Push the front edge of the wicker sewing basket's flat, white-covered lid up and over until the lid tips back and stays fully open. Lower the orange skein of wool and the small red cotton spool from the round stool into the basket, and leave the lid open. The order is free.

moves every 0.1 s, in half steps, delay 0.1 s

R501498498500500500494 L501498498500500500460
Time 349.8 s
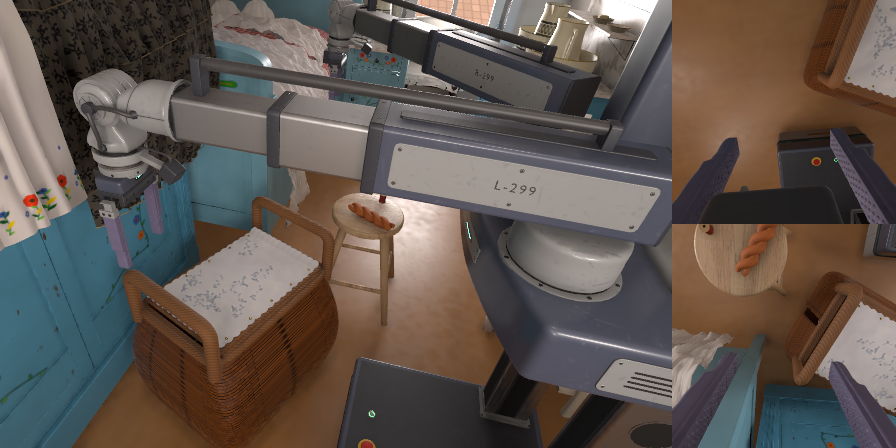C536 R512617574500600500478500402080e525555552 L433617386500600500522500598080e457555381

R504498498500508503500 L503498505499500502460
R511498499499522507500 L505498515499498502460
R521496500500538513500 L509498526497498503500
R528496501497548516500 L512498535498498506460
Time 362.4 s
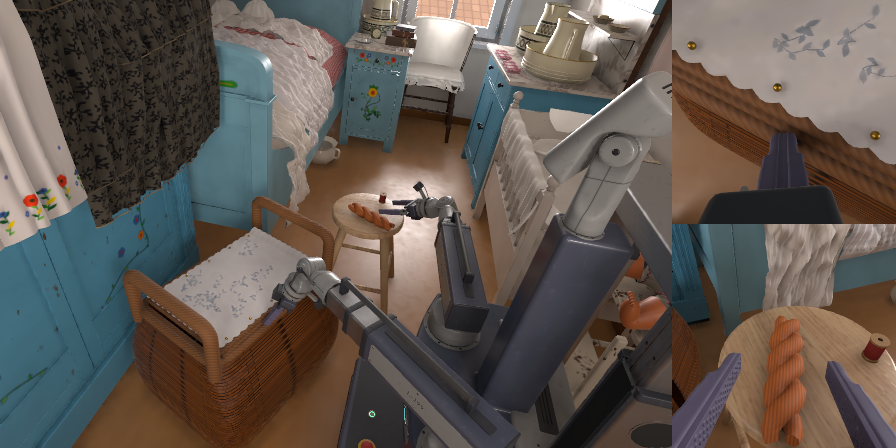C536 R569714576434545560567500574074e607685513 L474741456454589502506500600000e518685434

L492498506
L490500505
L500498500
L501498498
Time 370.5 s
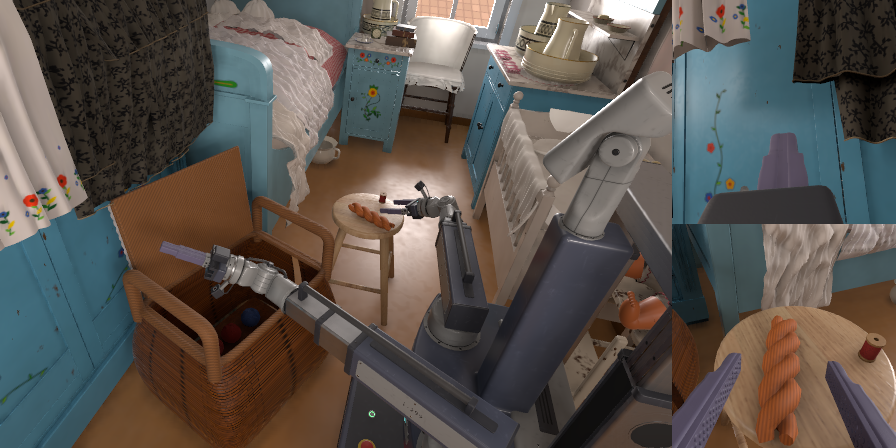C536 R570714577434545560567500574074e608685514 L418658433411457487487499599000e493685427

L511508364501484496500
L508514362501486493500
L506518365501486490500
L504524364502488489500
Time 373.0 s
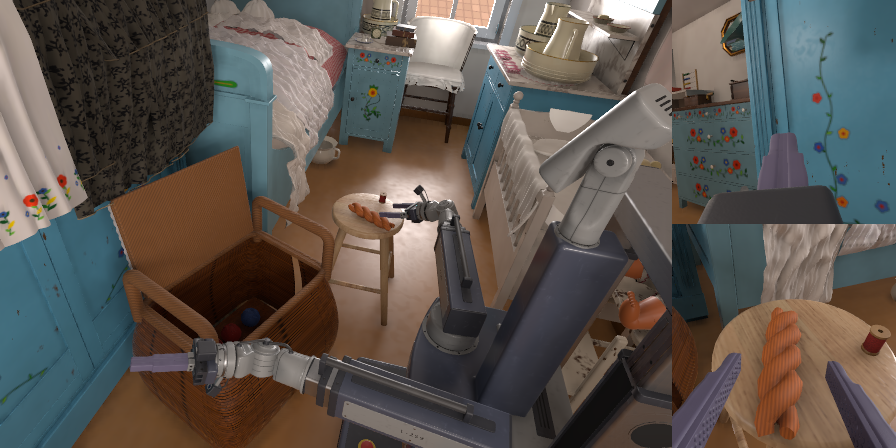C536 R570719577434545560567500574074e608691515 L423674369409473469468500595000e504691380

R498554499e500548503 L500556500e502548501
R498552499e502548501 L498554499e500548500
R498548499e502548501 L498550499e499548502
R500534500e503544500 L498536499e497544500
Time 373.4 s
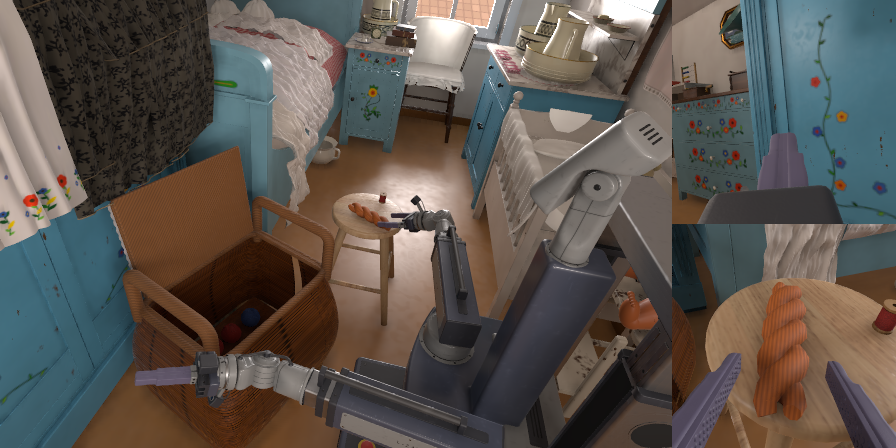C536 R570730577434546559567500574074e608701515 L423685370408474469468500595000e504701380

R500516500
hold
hold
hold
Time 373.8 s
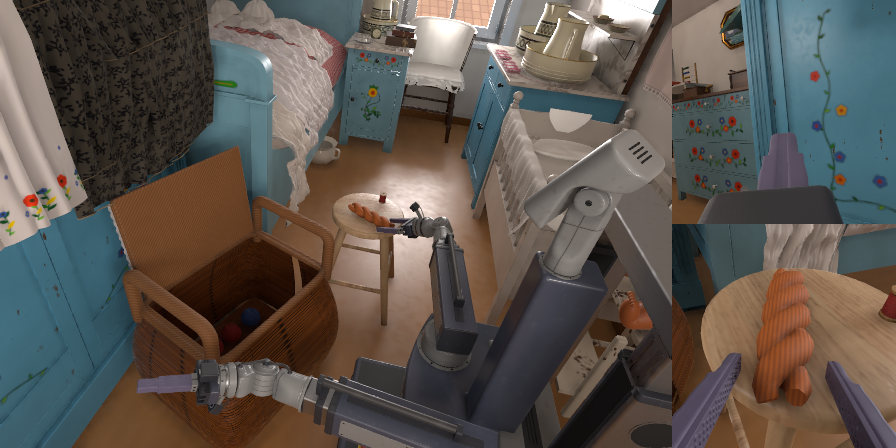C536 R570735577434545560567500574074e608707515 L423690370409473469468500595000e504707380

hold
R500498500500500500460
hold
hold
hold
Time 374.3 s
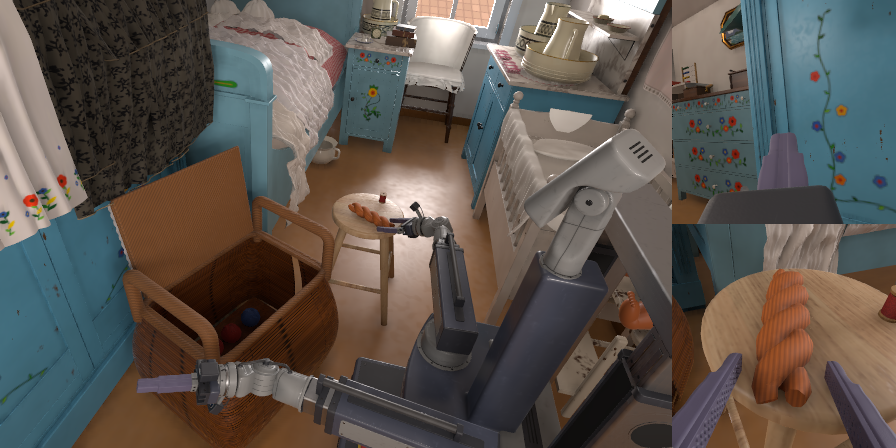C536 R570735577434545560567500574068e608706515 L423690369409473469468500595000e504706380

hold
hold
hold
hold
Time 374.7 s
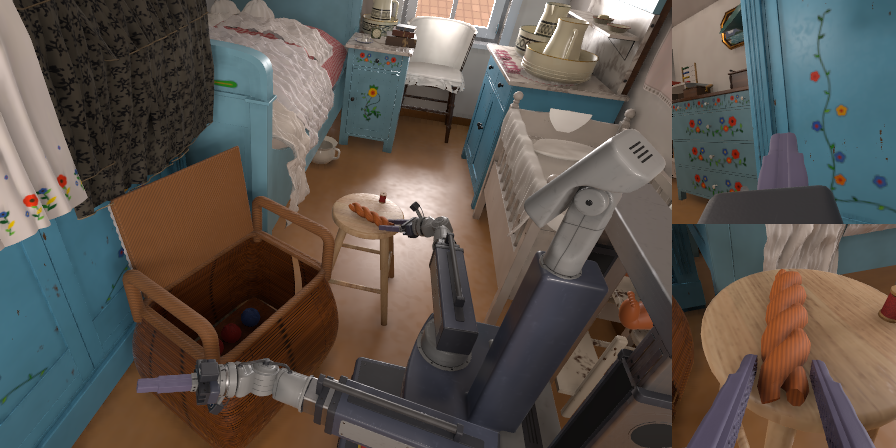C536 R570735577434545560567500574044e608706515 L423690370409473469468500595000e504706380

hold
hold
hold
R498494499500500500496 L500494500
R498482499e500482500 L500482500e500482500
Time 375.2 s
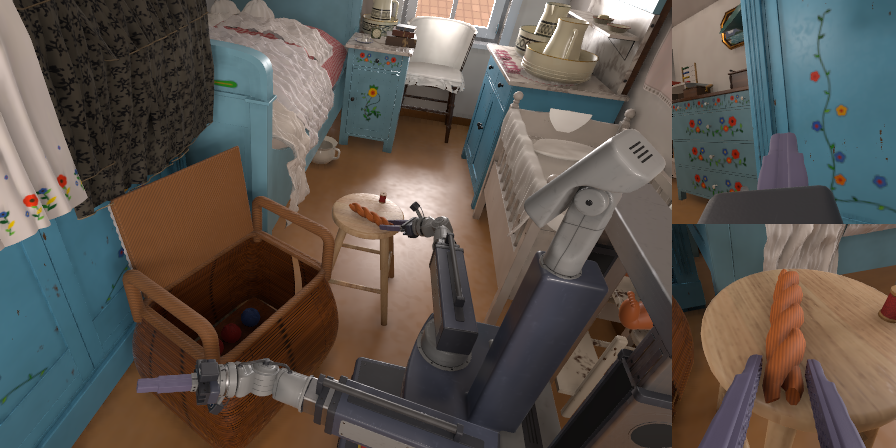C536 R570735577434545560567500574037e608706515 L423690370409473469468500595000e504706380

R500462500e502466501 L500464500e500466500
R500446500e503454500 L500448497e499454502
R500436500e504450498 L500438497e497450500
R498436499e503450497 L498438499e497450500
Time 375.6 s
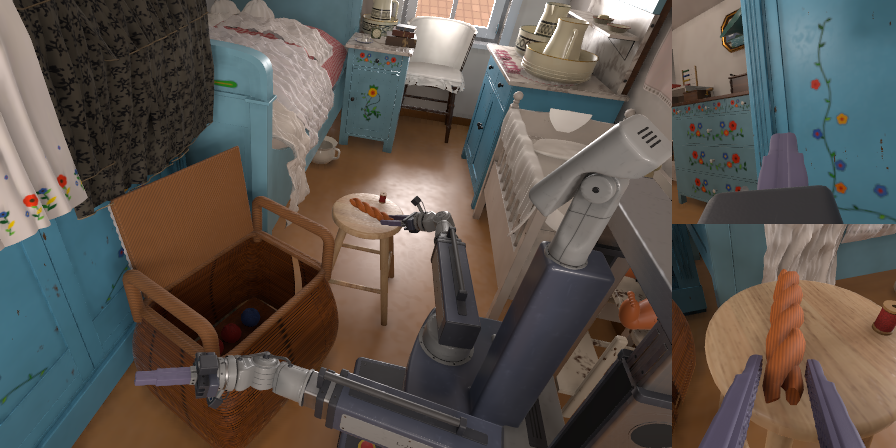C536 R570728577434545560567500574037e608701515 L423682369409472469468500595000e504701380

R500440500e501452498 L500442500e499452502
R500442500e503452500 L500446500e499452502
R500450500e502452501 L500452500e502452501
R498462499e499458502 L498466499e502458501
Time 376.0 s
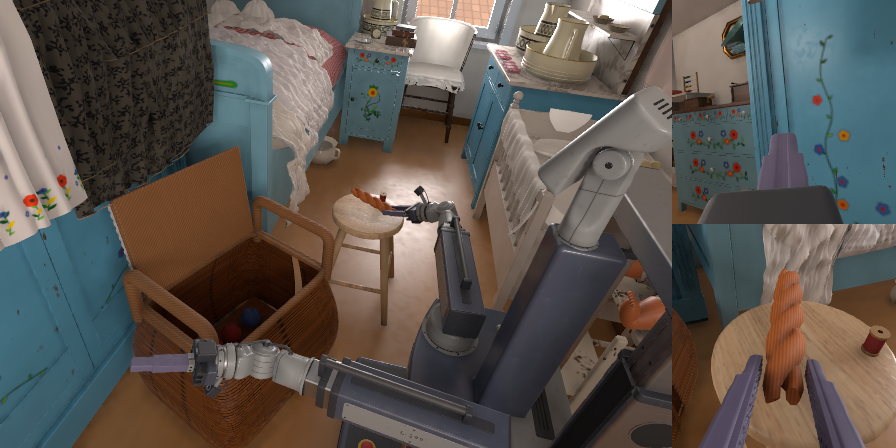C536 R570717577433544560567500574037e608691514 L424672369409471470468500595000e504691380

hold
hold
L500502500
hold
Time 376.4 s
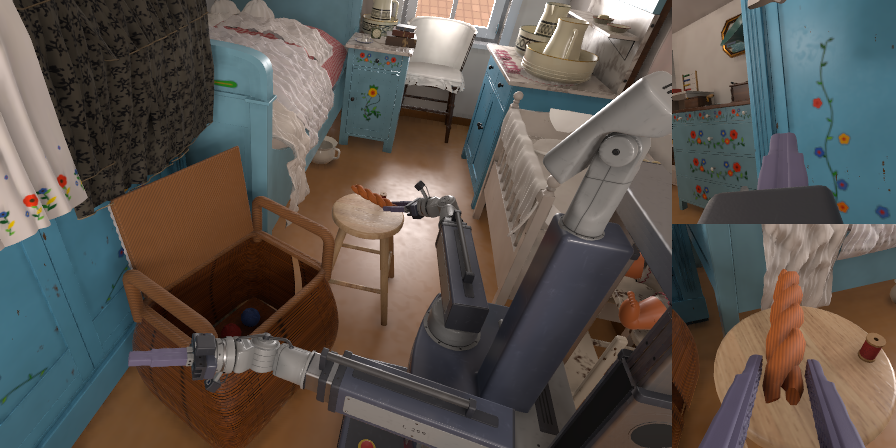C536 R570714577434545560567500574037e608685515 L423669369409473469468500595000e504685380

hold
R472492489503490503490
R440484477505482507500
R408474466506474511500
R390468456509468513500
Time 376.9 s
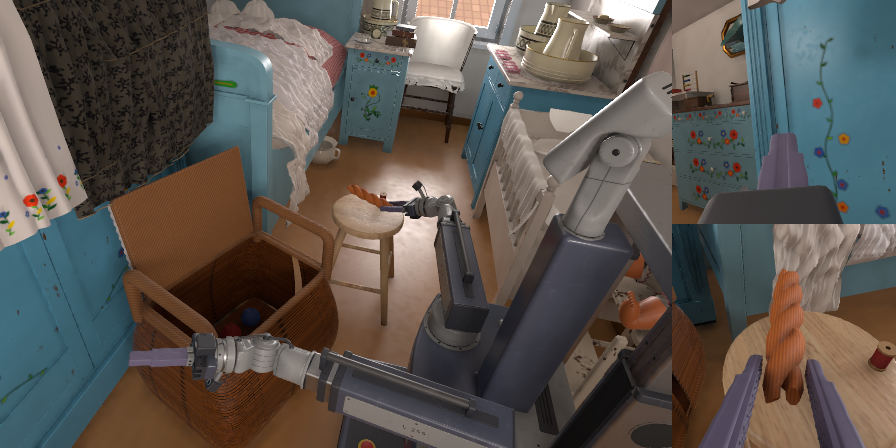C536 R565713575430543556563500578037e606685515 L424669370409473469468500595000e504685380

R378460445511462515500
R376456438513460516490
R376452432514460517490
R380452428516460519490
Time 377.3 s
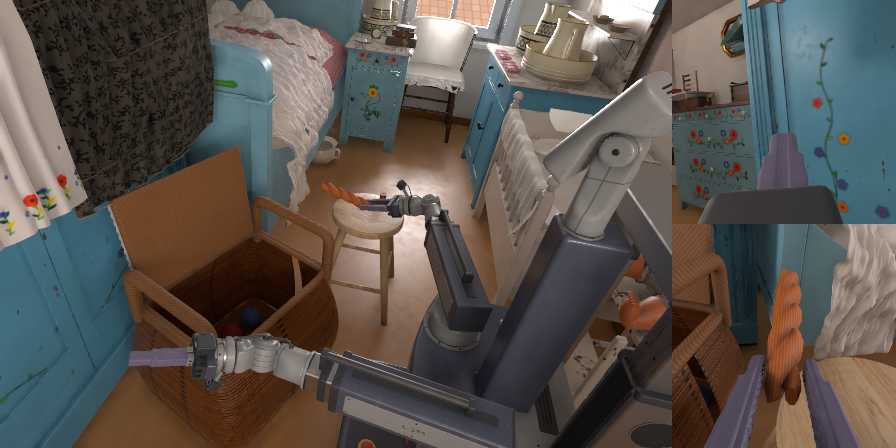C536 R542706565415533540543499590033e596685515 L424669370409473469468500595000e504685380

R384450421517460520490
R388450416517462520490
R391452409517462520500
R395456407517462517500
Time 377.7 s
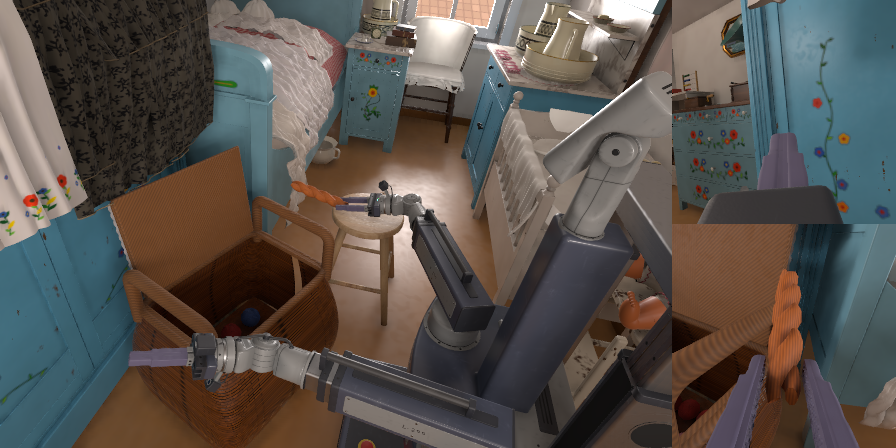C536 R519697550404519519518493598032e584685513 L424669370409473469468500595000e504685380

R399460400517460517500
R402464397517462514500
R406474392516462512500
R408486392518462507500
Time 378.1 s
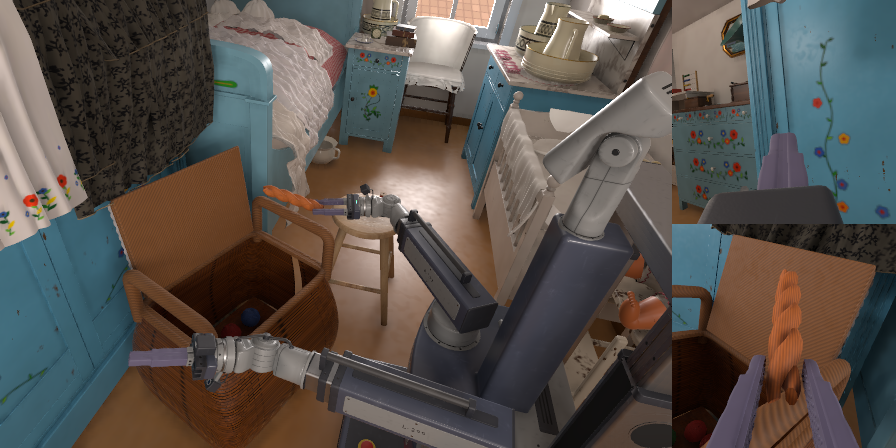C536 R499690531400507495494482598032e570685510 L423669370409473469468500595000e504685380

R410506390516462500500
R414526391518464492500
R419552398520468480500
R428576409521470470500
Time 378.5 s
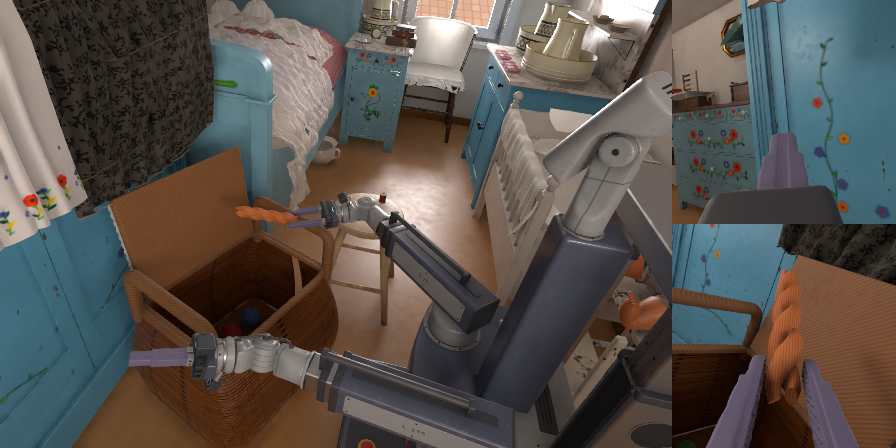C536 R481691509405509471470472591032e554685506 L423669370409473469468500595000e504685380

R438594428524474460500
R449606446525478456500
R461608466526484451500
R469606481528486450500
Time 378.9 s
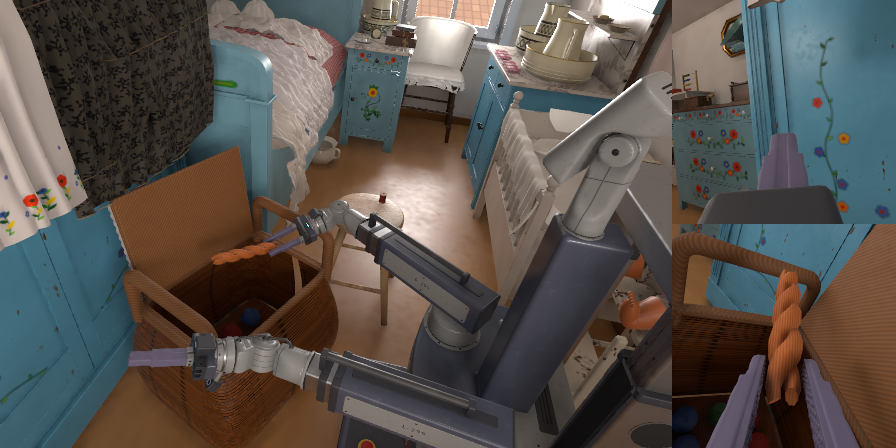C536 R468708494416536458447469579032e537685502 L423669370409473469468500595000e504685380

R477600496529488451500
R479594506529490451500
R481586516531492452500
R480578523531494452500
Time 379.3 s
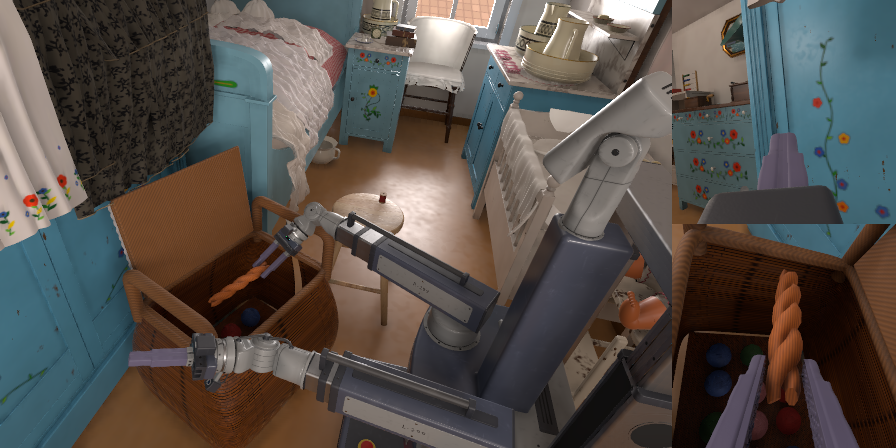C536 R463728492438568462431475568032e521685500 L423669369409473469468500595000e504685380

R479568527529494451500
R477558530529494451500
R475544529526494454500
R473530525523496459500
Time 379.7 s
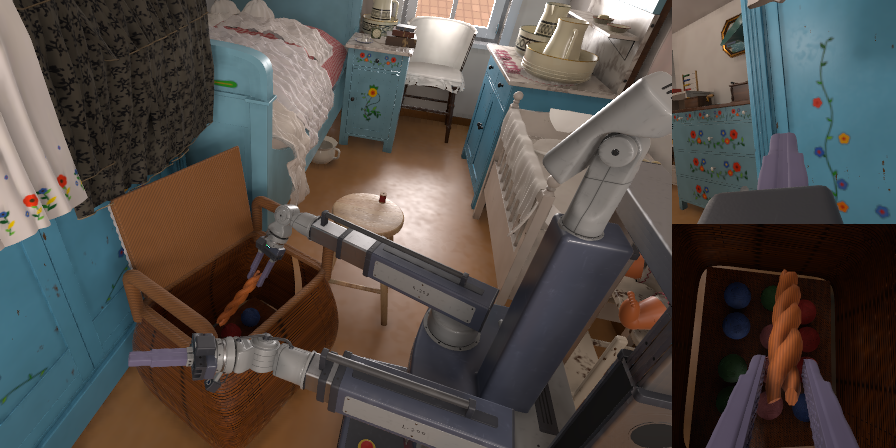C536 R458742497466591476422486561032e501685498 L423669369409473469468500595000e504685380

R474518517517498465500
R478510510512498474500
R489502504507498485500
hold
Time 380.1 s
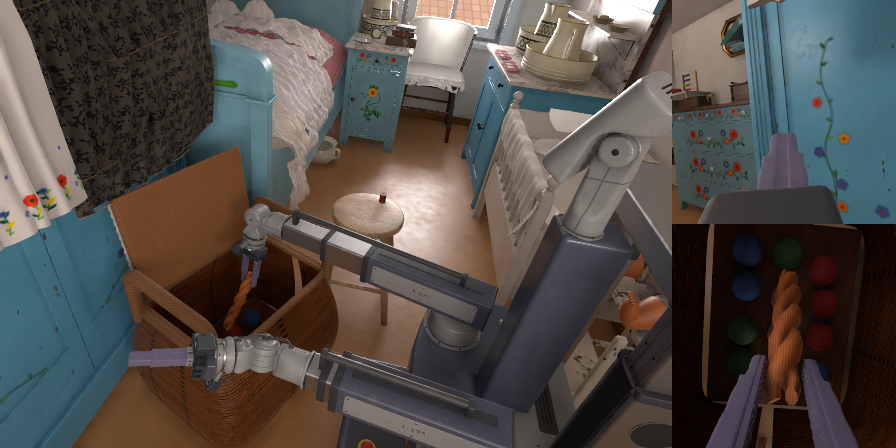C536 R453747501490599488419499558032e482685497 L423669370409473469468500595000e504685380

R500498500
hold
hold
R501500498 L500500500
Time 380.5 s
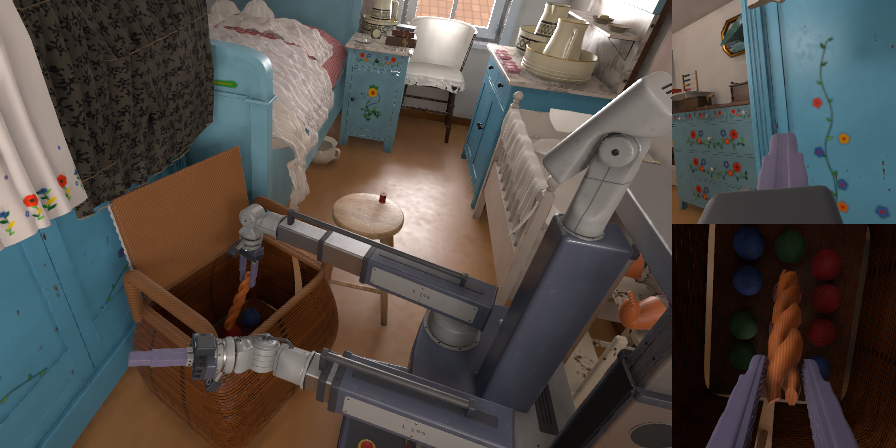C536 R453748501492599489418500558032e480685496 L423669369409473469468500595000e504685380

R501508498e502512501 L500510500e499512502
R500522500e500526500 L500524500e499526502
R500538500e499538502 L500538500e500538500
R500550500e498546499 L500550500e500546500
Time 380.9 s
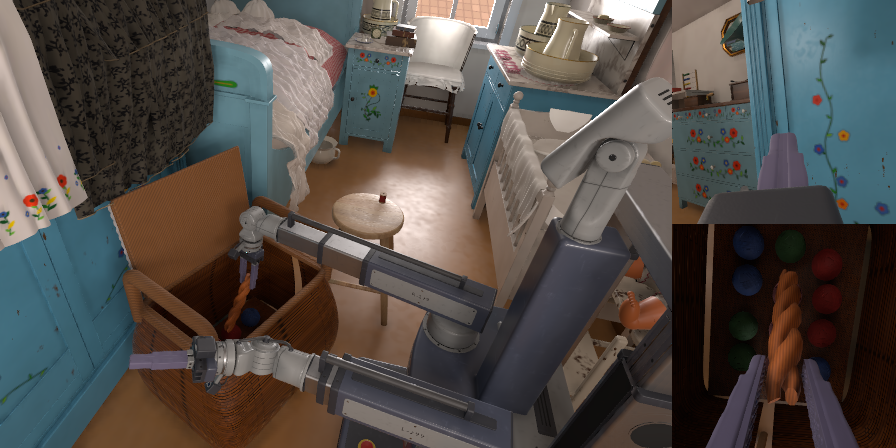C536 R453751501492599489418500558032e480688496 L423672370409473469468500595000e504688380

R500560500e497550497 L501560498e502550501
R498560499e497548497 L501560498e502548501
R500560500e498548499 L501556498e502548501
R500558500e500548500 L500552500e499548502
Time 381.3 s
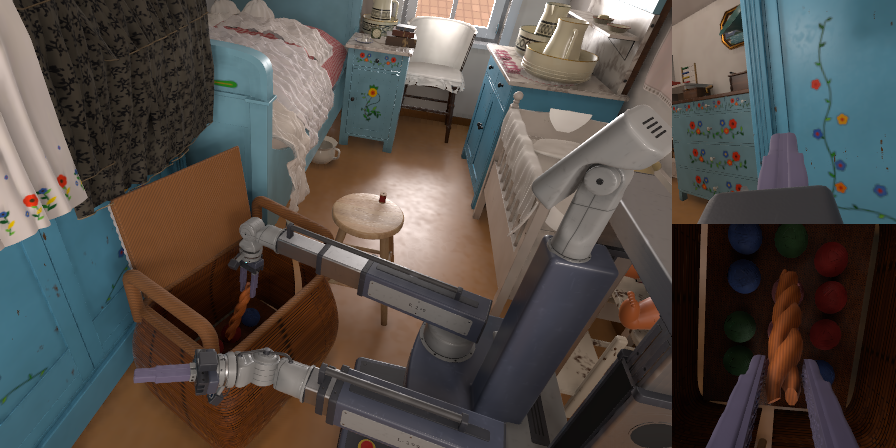C536 R453761501493599490418500558032e480697496 L423683369408475469468500595000e504697380

R500558500e502548501 L500552500e499548502
R500560500e500548500 L500552500e499548502
R500558500e500548500 L500550500e499548502
R501558498e500548500 L500552500e499548502
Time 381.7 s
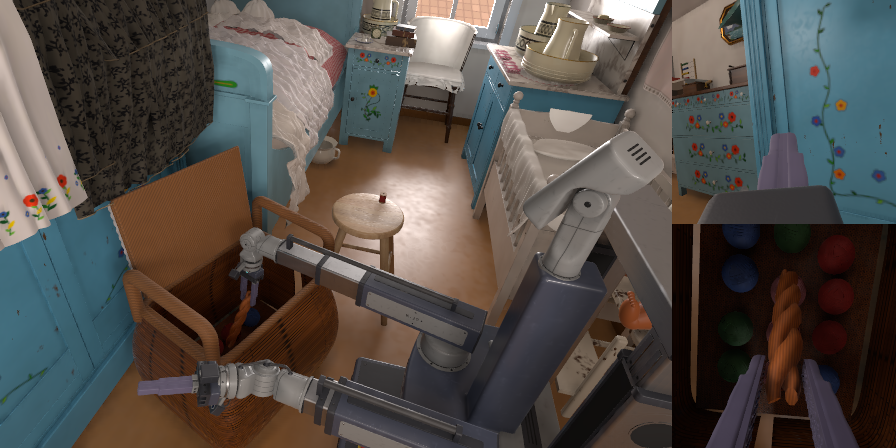C536 R453771501493599490418500558032e480707496 L423693370408475469468500595000e504707380

R501558498e500548500 L500552500e500548500
R500558500e500548500 L501552498e500548500
R500556500e499548502 L501548498e500548500
R500548500e500548503 L501542498e497548500
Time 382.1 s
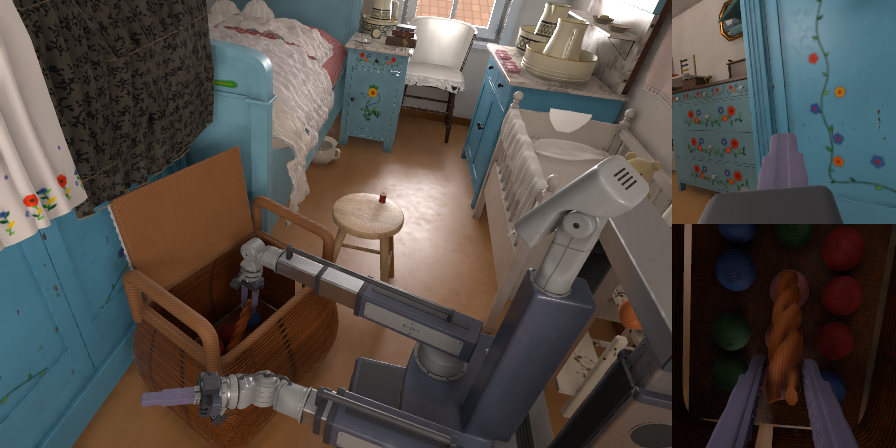C536 R453781501493599490418500558032e480717496 L423703370408475469468500595000e504717380

R500534500e502538504 L500530500e497538500
R500516500e500520503 Le497520500
R500500500
hold
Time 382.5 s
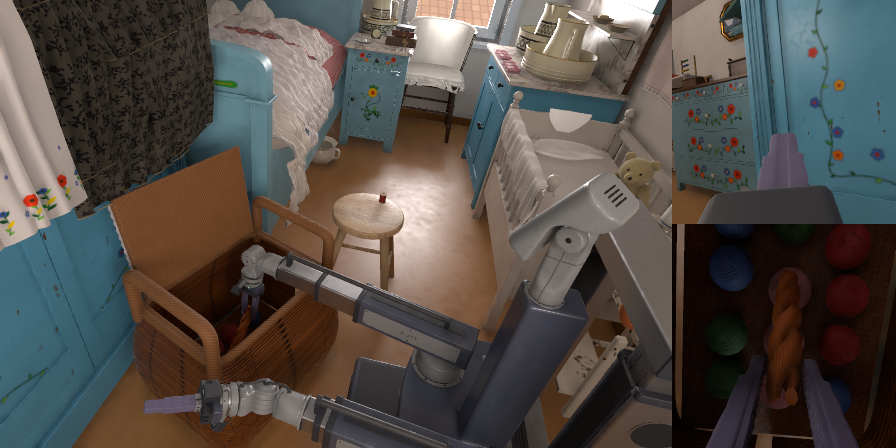C536 R453787501492599489418500558032e480725496 L423708370409473469468500595000e504725380

hold
hold
R500498500500500500532
hold
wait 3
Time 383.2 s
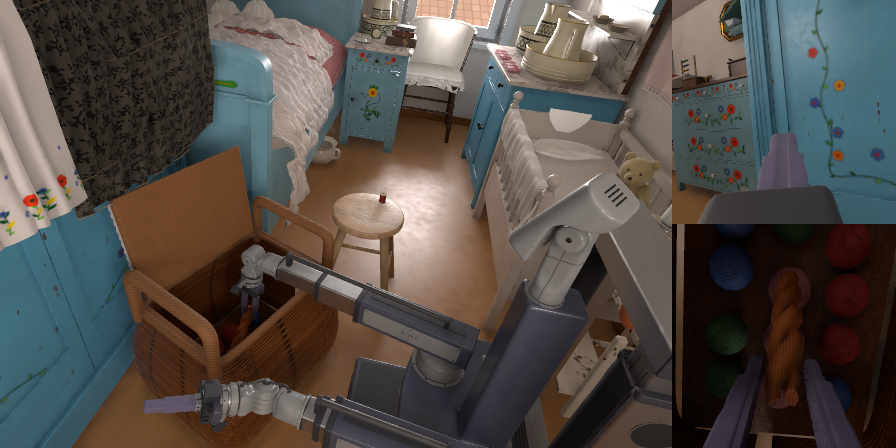C536 R453787501492599489418500558039e480725496 L423708370409473469468500595000e504725380

hold
hold
hold
hold
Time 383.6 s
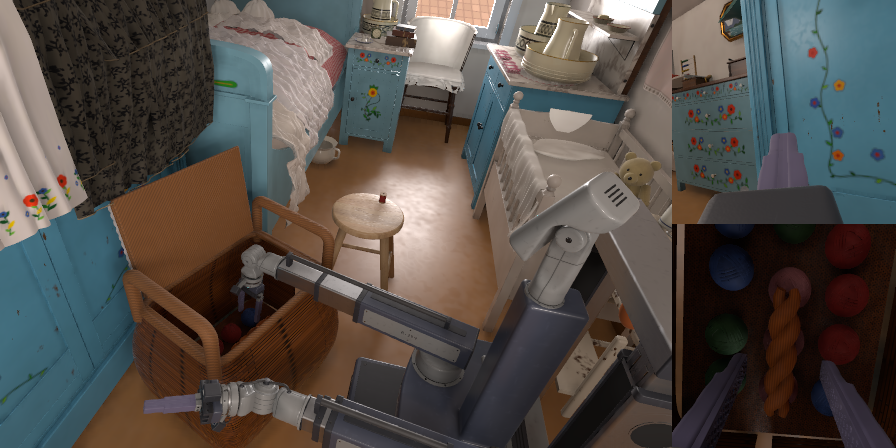C536 R453787501492599489418500558064e480725496 L423708370409473469468500595000e504725380

hold
R500496500 L500496500
R500490500 L500490500
R500480500e500482500 L500480500e499482502
R500468500e500470500 L500468500e500470500
R500456500e502460501 L501456498e500460500
R500446500e502452501 L501446498e499452502
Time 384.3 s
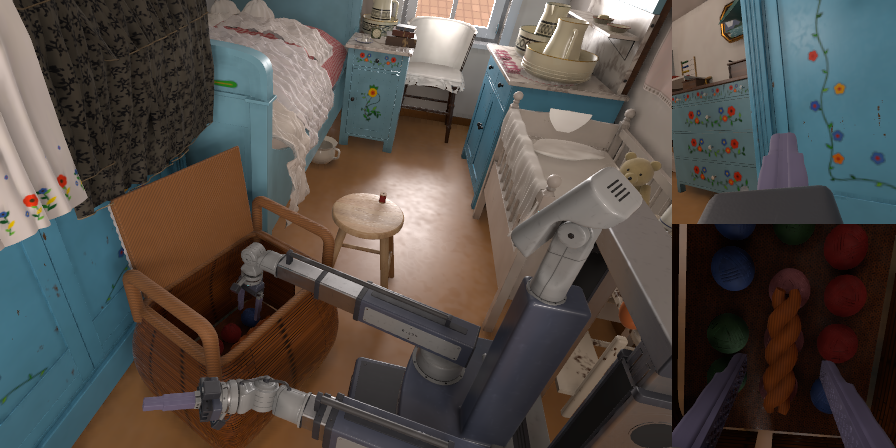C536 R453784501492599489418500558064e480722496 L423705370409473469468500595000e504722380

R501436498e503450503 L501438498e497450500
R501436498e503452503 L500438500e496452502
R500434500e503452503 L500440500e497452500
R500436500e500452503 L500444500e497452500
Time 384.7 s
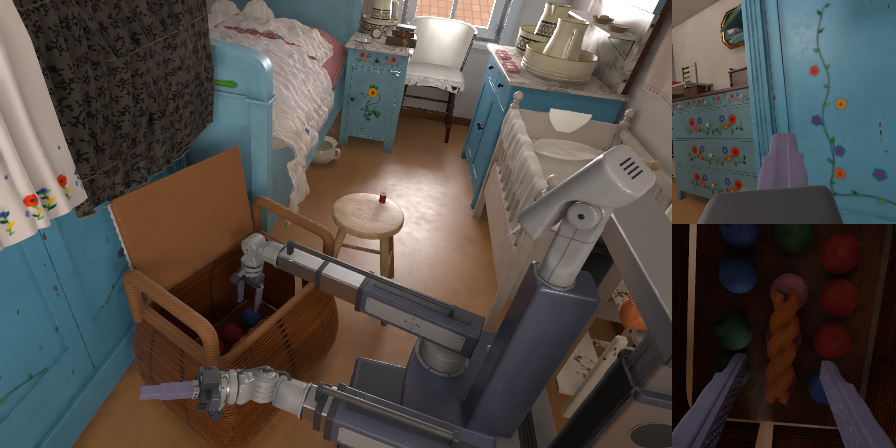C536 R453775501492599489418500558064e480712497 L423696369409472470468500595000e504712380

R500438500e499452502 L500446500e499452502
R500434500e500452500 L500442500e499452502
R500436500e499452502 L500442500e499452502
R500436500e502452501 L500444500e499452502
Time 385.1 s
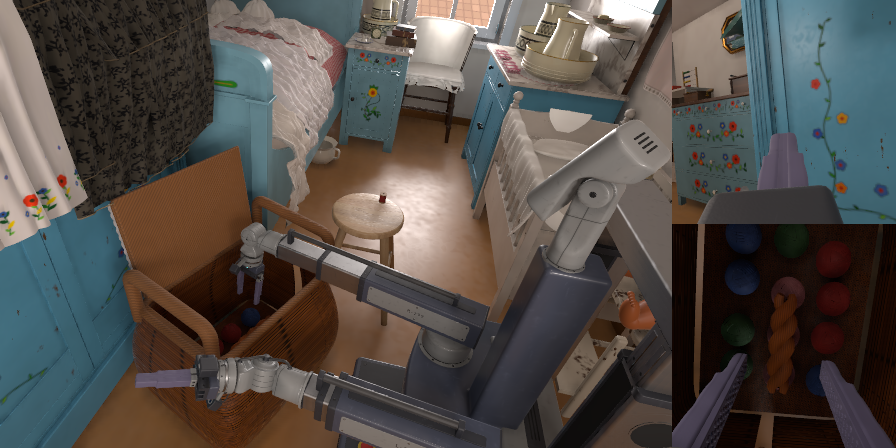C536 R453764501492599488418500558064e480702497 L423684370409471470468500595000e504702380

R500436500e500452500 L501446498e500452500
R500438500e500452500 L501446498e500452500
R500436500e500452500 L500444500e499452502
R500436500e502452501 L500444500e499452502
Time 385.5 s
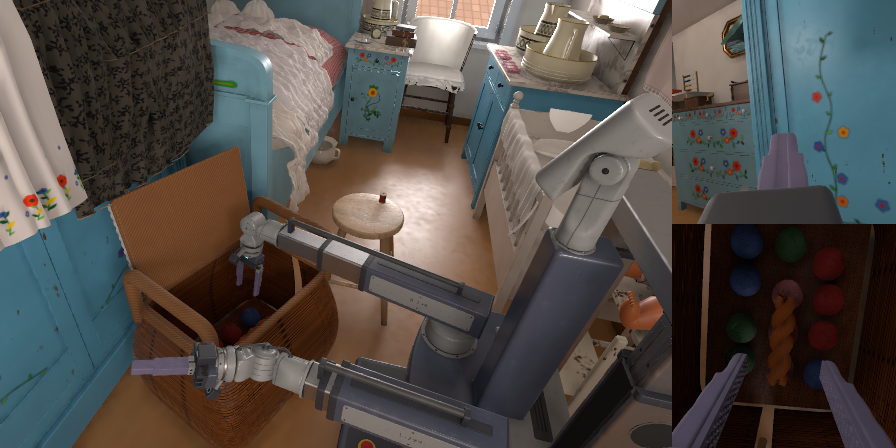C536 R453754501492599488418500558064e480692497 L423674369409471470468500595000e504692380

R500436500e502452501 L500444500e499452502
R501438498e500452500 L501446498e500452500
R501436498e500452500 L500444500e499452502
R500438500e500452500 L500446500e499452502
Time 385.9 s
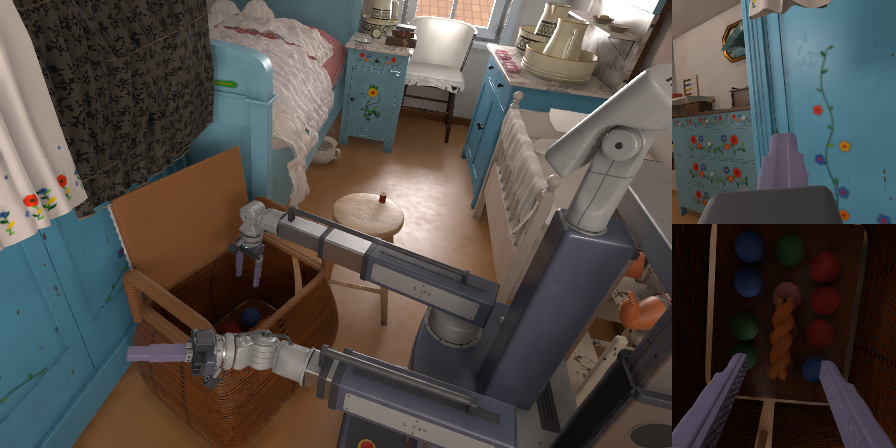C536 R453744501492599488418500558064e480682497 L423664370409471470468500595000e504682380

R500440500e499452502 L500448500e499452502
R500448500e498452499 L501456498e502452501
R500458497e497460497 L501466498e502460501
R498474499e498476499 L500478500e500476500
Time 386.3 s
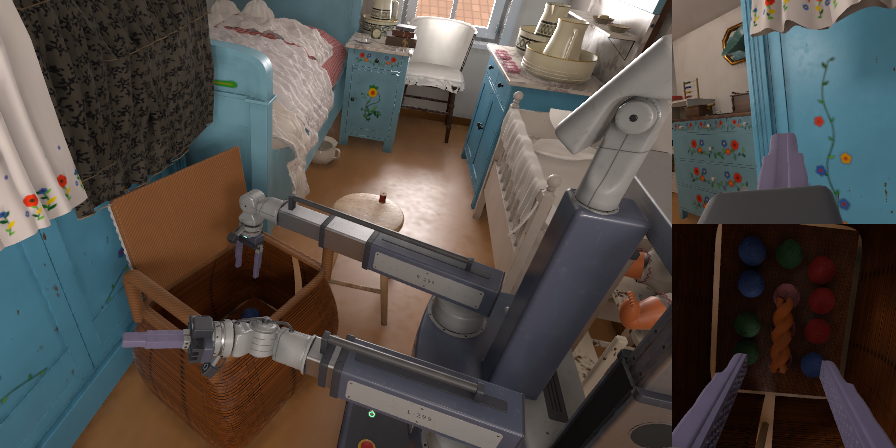C536 R453734501492599489418500558064e480672497 L423655370409472469468500595000e504672380

R500492500
hold
hold
hold
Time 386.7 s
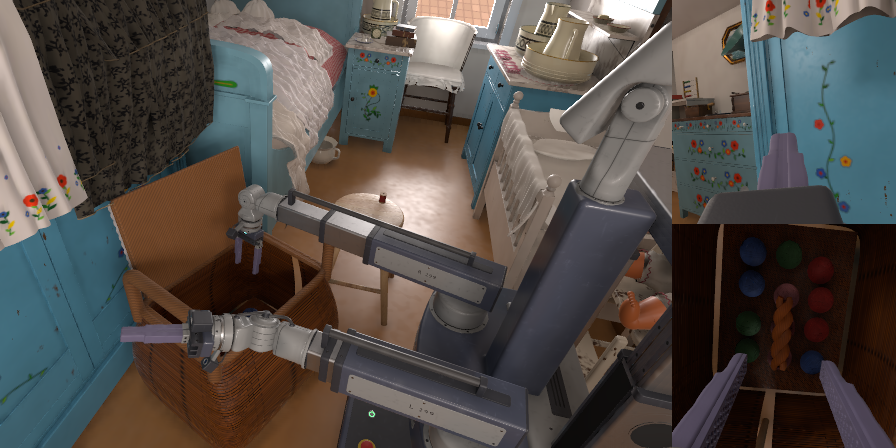C536 R453731501492599489418500558064e480669496 L423652370409473469468500595000e504669380

R506494502492504509500
R512488505484506518500
R519478509478510529500 L501498498
R522470511473512535500
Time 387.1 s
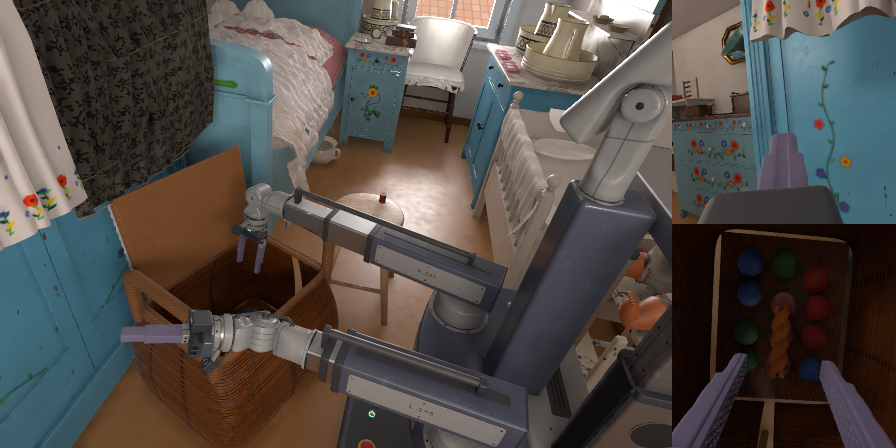C536 R454730502484597483420498560064e484669499 L423652370409473470468500595000e504669380

R524458518470516540500
R525450527469520542500
R530438536469522542500
R533432544469524539500
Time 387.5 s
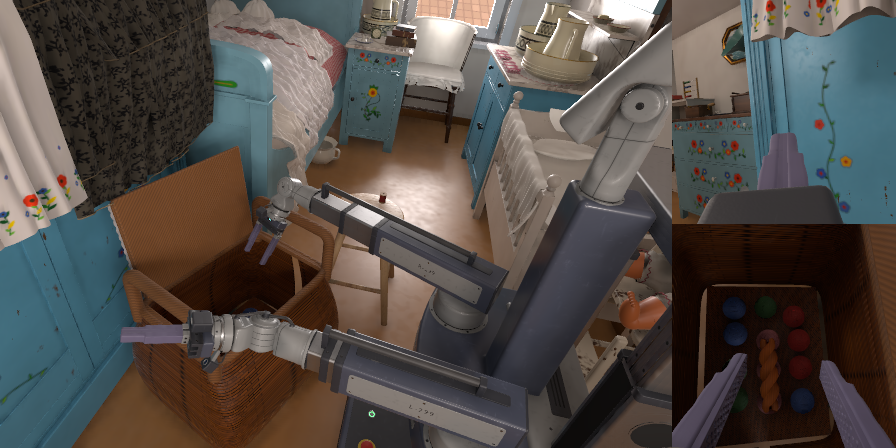C536 R459722506457584468429490570064e503669509 L423652369409473469468500595000e504669380

R538428557470526540500
R543422569472528539500
R551424581476530537500
R561428592477532533500
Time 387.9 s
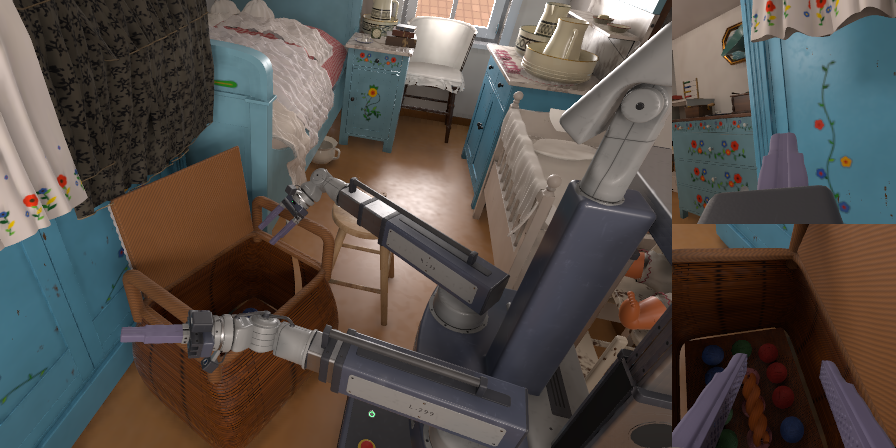C536 R467708518430562463446489584064e524669520 L423652369409473470468500595000e504669380

R570438600482532527500
R574450604485530521500
R579466605488530514500
R583480606489530506500
